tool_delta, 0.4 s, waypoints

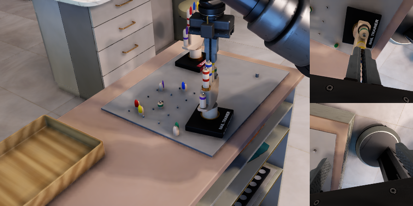R 550 448 1175, 0 100 0, 98 0 -21, 110. L 119 478 922, 0 100 0, 90 0 -43, 5. Camera 708, -5 56 83, 100 8 0

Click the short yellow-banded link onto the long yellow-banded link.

R500500500 L500500499500500500510
